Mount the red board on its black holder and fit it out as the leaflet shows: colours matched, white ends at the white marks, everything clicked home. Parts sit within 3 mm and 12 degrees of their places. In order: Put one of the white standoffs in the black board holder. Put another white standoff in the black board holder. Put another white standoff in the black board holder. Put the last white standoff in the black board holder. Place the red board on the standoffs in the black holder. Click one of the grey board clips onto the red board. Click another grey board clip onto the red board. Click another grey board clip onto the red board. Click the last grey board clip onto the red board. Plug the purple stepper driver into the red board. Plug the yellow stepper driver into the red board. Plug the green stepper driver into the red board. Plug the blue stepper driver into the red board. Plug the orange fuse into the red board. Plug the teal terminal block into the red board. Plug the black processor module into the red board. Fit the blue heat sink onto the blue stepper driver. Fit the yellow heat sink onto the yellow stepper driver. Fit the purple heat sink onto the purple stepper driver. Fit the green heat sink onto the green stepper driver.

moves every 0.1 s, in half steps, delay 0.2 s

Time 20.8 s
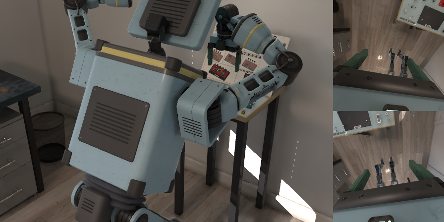C528 R558664644501600500582499443110e606644596 L479654706500600501583500444110e406610686

hold
B500500497
B501499489
B501499478
B502498467
B503497457
B503496449
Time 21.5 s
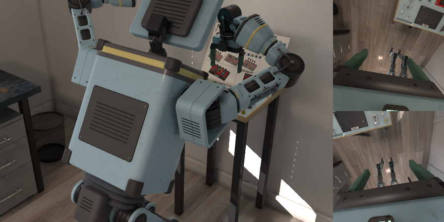C528 R562664640501600500580499440110e607644592 L485654705501600501580500440110e409610689

B503496441
B503496433
B504495428
B504495424
B505495421
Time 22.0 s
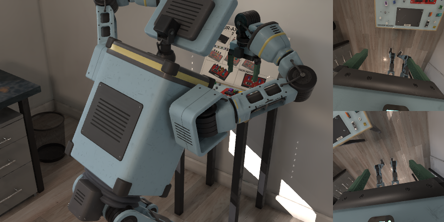C528 R576664619500600500565499424110e609644564 L515654699501600501565500424110e435610699

B505495421
B504495421
B504495423
B504495426
B504495432
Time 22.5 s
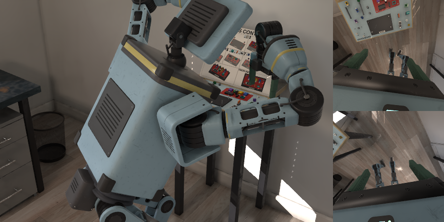C528 R587664588500600500540499408110e603644525 L553654682501600500540500409110e476610704

B503496440
B503496448
B503497456
B502498466
B501499477
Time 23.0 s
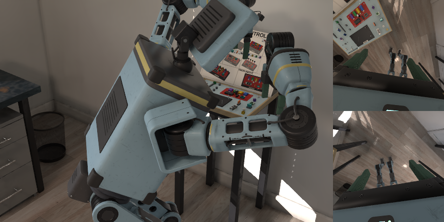C528 R589664561500600500518499402110e589644495 L577654660501600500518500402110e510610700

B500499488
hold
hold
hold
hold
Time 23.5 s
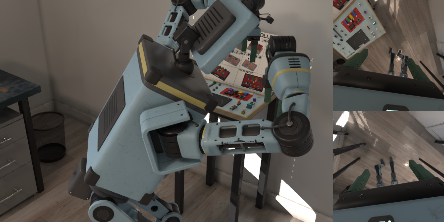C528 R588664554500600499512499401110e583644486 L583654654501600500512500401110e520610697

hold
hold
L501508506500500500460
L504520514500500500460
L506550522500500500460
L507578528500500500460
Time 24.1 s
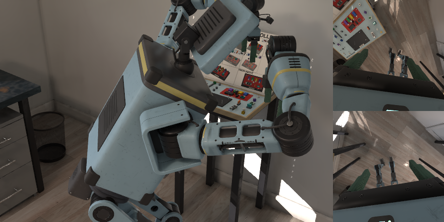C528 R588664554500600499512499401110e583644487 L583655655501600500512500401102e519610697

L507592532500500500460
L507594534500500500460
L507594534500500500466
L507596532
L508594531
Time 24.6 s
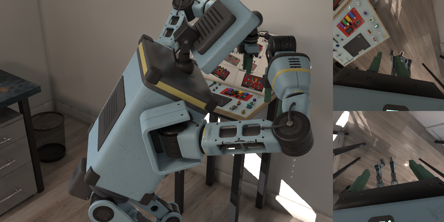C528 R588664554500600499512499401110e584644486 L585677663501600500512500401030e520618703

L509594533e510544522
L507594534
L507594532
L508592531
L507588530
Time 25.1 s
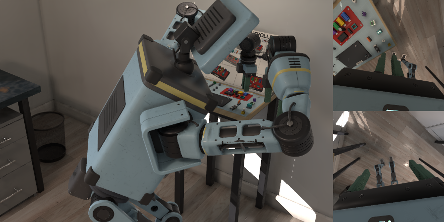C528 R588664554500600499512499401110e583644486 L587703672501600500512500401017e522629709

L504572522
L502550514
L503526505
hold
hold
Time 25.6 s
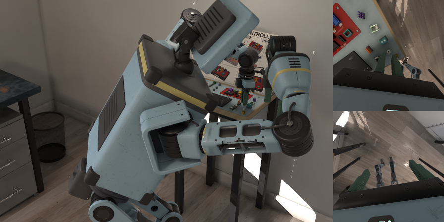C528 R588664554500600499512499401110e583644486 L589722678501600500512500401017e526637711

hold
hold
L502516499
L503530501
L503532501
L502526499
